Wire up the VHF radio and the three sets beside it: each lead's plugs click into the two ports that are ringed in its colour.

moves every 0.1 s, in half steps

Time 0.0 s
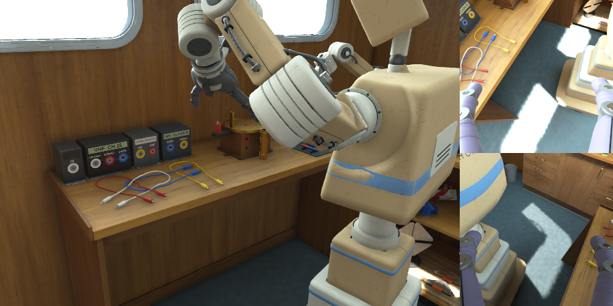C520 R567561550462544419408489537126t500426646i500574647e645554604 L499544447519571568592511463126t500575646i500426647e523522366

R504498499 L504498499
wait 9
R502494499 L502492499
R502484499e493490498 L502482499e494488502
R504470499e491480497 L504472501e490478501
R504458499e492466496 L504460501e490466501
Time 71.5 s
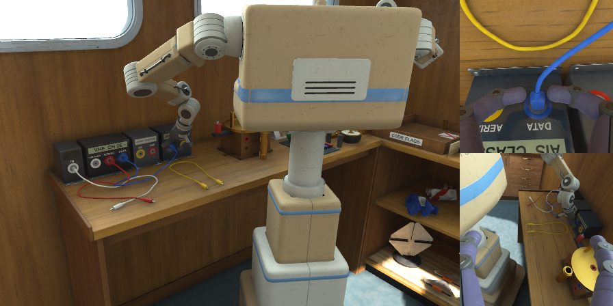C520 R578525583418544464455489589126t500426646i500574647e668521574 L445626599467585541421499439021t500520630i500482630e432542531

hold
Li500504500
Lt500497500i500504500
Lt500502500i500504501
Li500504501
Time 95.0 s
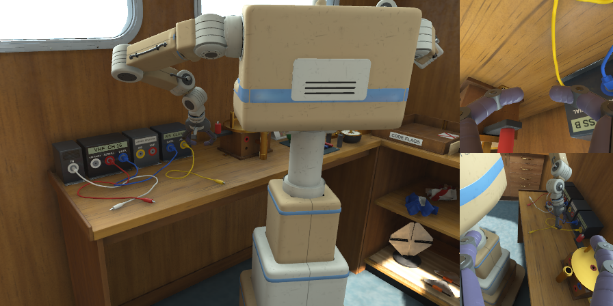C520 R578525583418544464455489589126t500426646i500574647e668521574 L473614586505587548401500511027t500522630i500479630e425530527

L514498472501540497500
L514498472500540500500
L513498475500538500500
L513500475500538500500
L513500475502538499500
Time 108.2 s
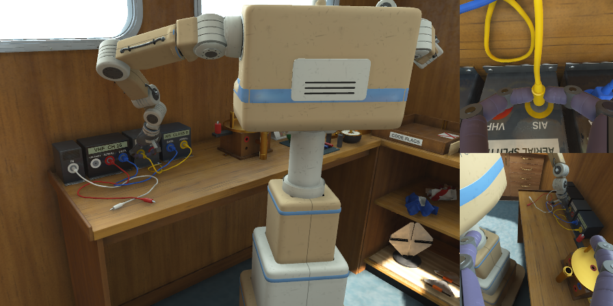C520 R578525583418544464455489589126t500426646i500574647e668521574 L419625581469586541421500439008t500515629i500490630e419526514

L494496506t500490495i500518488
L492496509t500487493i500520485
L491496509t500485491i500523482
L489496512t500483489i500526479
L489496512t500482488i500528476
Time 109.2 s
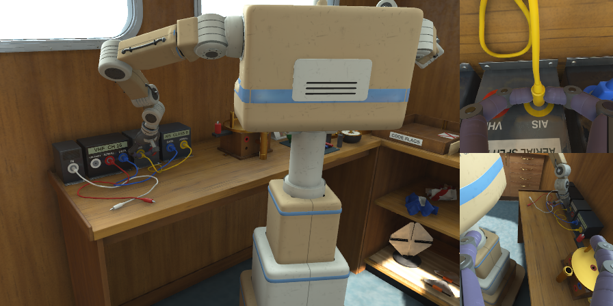C520 R579525583418544464455489589126t500426646i500574647e667521574 L417626583469586540420499440008t500514628i500490629e420527516

L490494514
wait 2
L493494511t500485491i500524483
L497496505t500495497i500509495
L501496502t500501500i500499500
L502496499t500503500i500497500
Lt500505500i500495500
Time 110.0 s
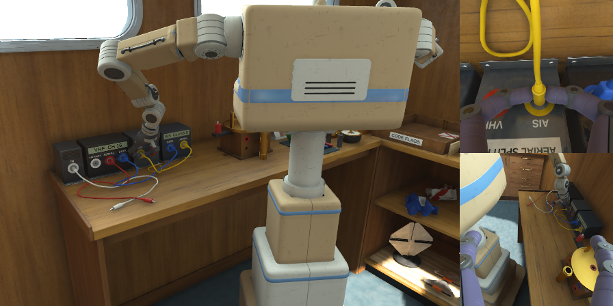C520 R578525584418544464455489589126t500426646i500574647e667521574 L417625583468586541420500439011t500517628i500489629e420527515

Lt500505501i500492501
L503496497i500494501
Lt500499501i500496501
Lt500498501
hold
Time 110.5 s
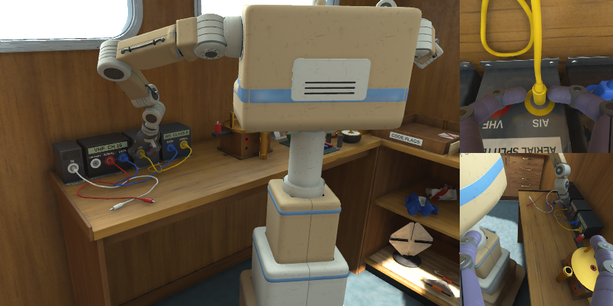C520 R578525583418544464455489589126t500426646i500574647e668521574 L417625583469586541420500439021t500519630i500482630e420527515

hold
L503494497
L506488494
L509478489
L513472483t500503500i500497500
L522464472
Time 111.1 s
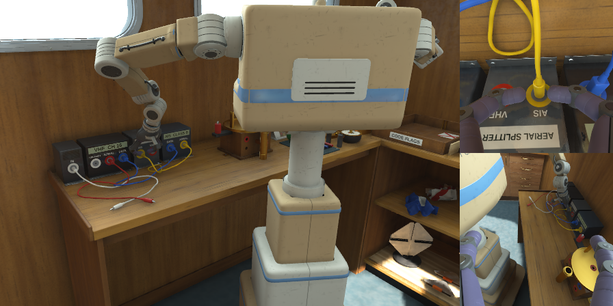C520 R578525583418544464455489589126t500426646i500574647e668521574 L419621580469586541420500439024t500521630i500480630e418525513

L530460463500502500500
L530462456500508500500
L530470456500516500500
L523482463500524500500
L515490470500532500500
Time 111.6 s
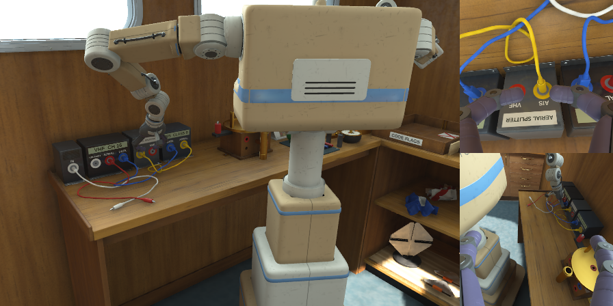C520 R578525583418544464455489589126t500426646i500574647e668521574 L426614570475586545413500451027t500522630i500479630e416519503

L509496476500536500500
L508498478500538500500
L507500477500540500500
L507498477500538500500
L509498476500538500500
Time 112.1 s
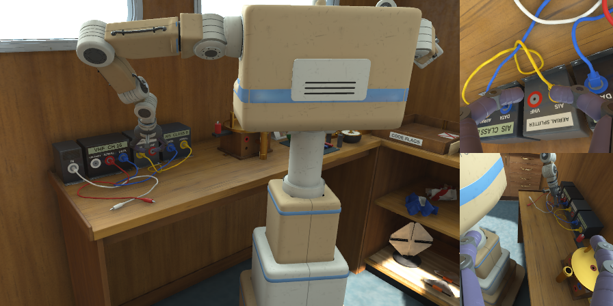C520 R578525583418544464455489589126t500426646i500574647e668521574 L429614564491586551401499484027t500522630i500479630e415513494

L509500476499538498500
L506500475499540498500
L506500475502538499500
L508500472502538499500
L509500472500538500500
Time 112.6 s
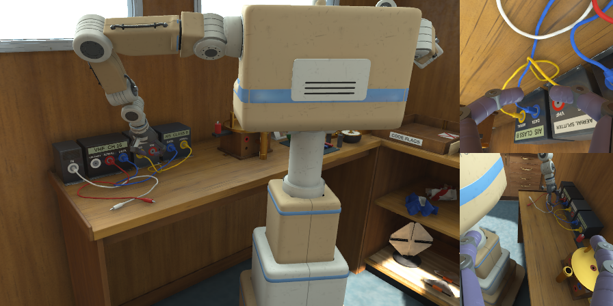C520 R578525583418544464455489589126t500426646i500574647e668521574 L431615558511586551402500520027t500522630i500479630e416510489

L507498470500540500500
L508498472500538500500
L507500470500538500500
L507500470500538500500
L506498468500538500500
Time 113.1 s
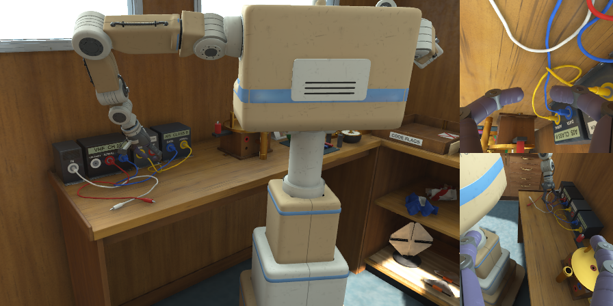C520 R578525583418544464455489589126t500426646i500574647e668521574 L433616550528586544416500554027t500522630i500479630e416508487

L506498468500538500500
L506500466500538500500
L506500466500538500500
L506500466498538501500
L503500465498540501500
